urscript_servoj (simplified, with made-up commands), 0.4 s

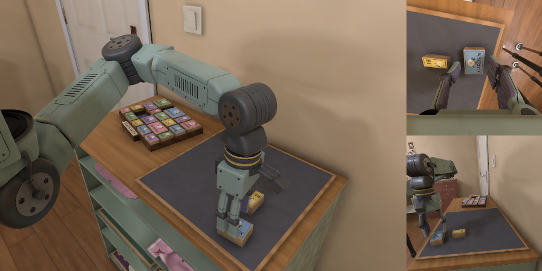R joints -13 107 80 124 71 89 -17, 464 -302 64, 0 0 -100, -100 9 0, 57. Torso joints 578. Base. Camera 107 -429 494, 73 42 -53, 50 -87 0
servoj([-0.2269, 1.8656, 1.3975, 2.1606, 1.2332, 1.5513, -0.2906])
rq_move(133)
set_torso([0.578])
set_base([0.000, 0.000, 0.0000])

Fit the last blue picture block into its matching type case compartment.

servoj([-0.2253, 1.8428, 1.4343, 2.1727, 1.2660, 1.5264, -0.2857])
set_base([0.000, 0.000, 0.0001])
